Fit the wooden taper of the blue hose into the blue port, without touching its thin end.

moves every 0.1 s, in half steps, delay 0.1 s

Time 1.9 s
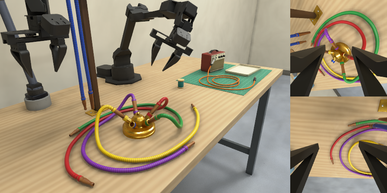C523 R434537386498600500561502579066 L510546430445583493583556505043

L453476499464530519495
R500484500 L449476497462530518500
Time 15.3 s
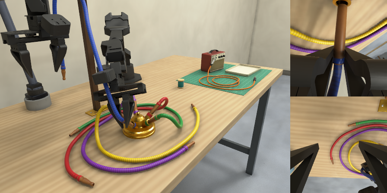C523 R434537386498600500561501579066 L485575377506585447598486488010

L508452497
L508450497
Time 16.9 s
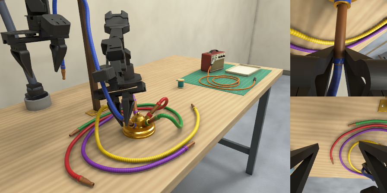C523 R434537386498600500561501579066 L485574379505584446598486487010

L536478509
L536480509
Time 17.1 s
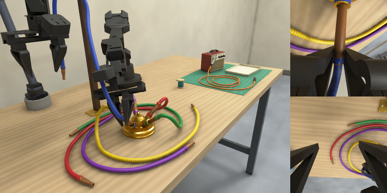C523 R434537386498600500561501579066 L485574379505584446598485487010

hold
hold
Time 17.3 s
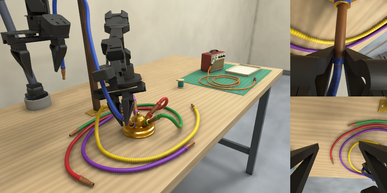C523 R434537386498600500561501579066 L485574379505584446598485487010

L518478497500496500500
L500476488500498500500
L497476480
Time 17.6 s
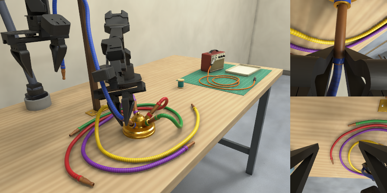C523 R434537386498600500561501579066 L485574379505584446598485487010

L493474477
L496462484494500499500
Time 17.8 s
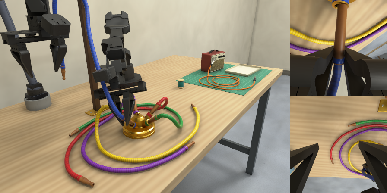C523 R434537386498600500561501579066 L485574378506585448598486488010

L501450494490500497500
L506452499
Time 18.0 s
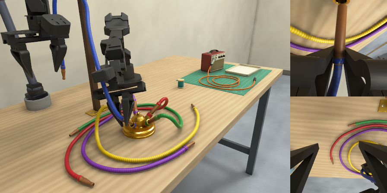C523 R434537386498600500561501579066 L484573377506585448598486488010

hold
L506444497
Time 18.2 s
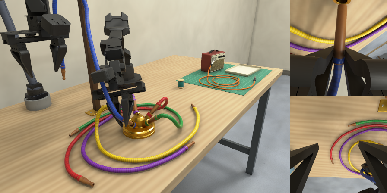C523 R434537386498600500561501579066 L484574378506585448598486488010

hold
hold
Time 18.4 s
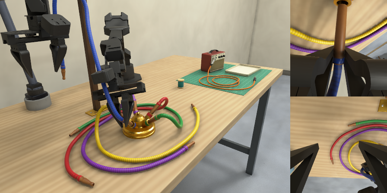C523 R434537386498600500561501579066 L484574378506585448598486488010

hold
L506446497
L506448497
L506450499
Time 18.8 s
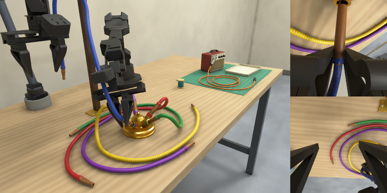C523 R434537386498600500561501579066 L484574378506585448598486488010

hold
L508448499
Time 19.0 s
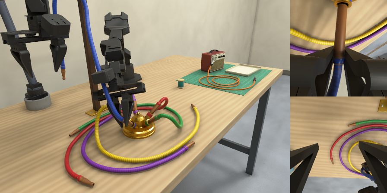C523 R434537386498600500561501579066 L484575378506585448598486487010

L512452498490498499500
L516458502492498499500
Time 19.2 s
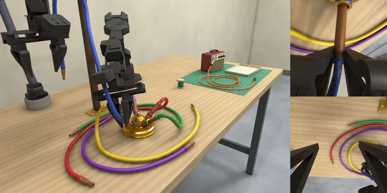C523 R434537386498600500561501579066 L484575379506585448598486487010

L521464503494496501500
L521464503
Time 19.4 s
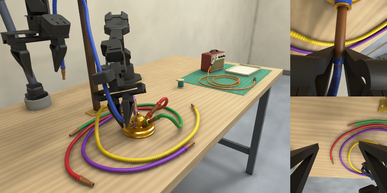C523 R434537386498600500561501579066 L485576379506585448598486488010

L521462503494498499500
L520462501
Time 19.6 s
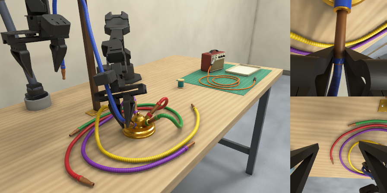C523 R434537386498600500561501579066 L485576379506585448598486488010

hold
L520462501494496499500
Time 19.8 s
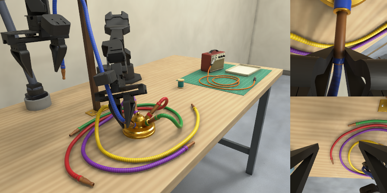C523 R434537386498600500561501579066 L485576380506585448598486488010

hold
hold
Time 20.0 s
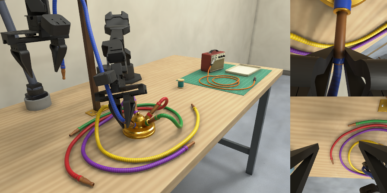C523 R434537386498600500561501579066 L485576380506585448598486488010

hold
hold
